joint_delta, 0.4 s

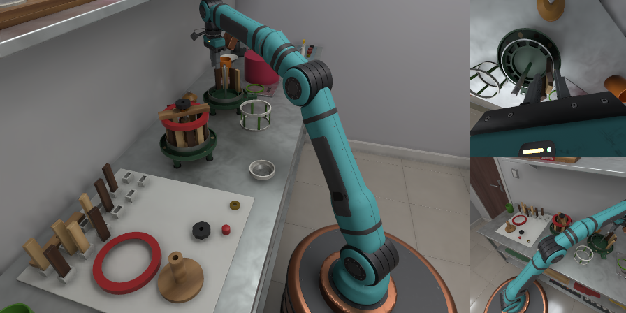R joints 70 32 50 0 98 93, 373 -841 1007, 0 0 -100, 30 -95 0, 25. Base. Camera 600 414 1499, -18 -76 -62, -97 25 -2

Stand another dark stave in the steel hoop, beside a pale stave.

R445458543501501496500 B500500500
